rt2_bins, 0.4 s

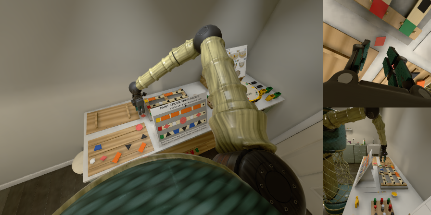R 725 -150 85, 0 1 -100, -99 -14 0, 44. Base. Head -27 50. Camera 119 -35 819, 58 -29 -76, -45 -89 0

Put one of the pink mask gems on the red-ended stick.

0 126 127 116 154 132 129 156 128 128 128 128 128
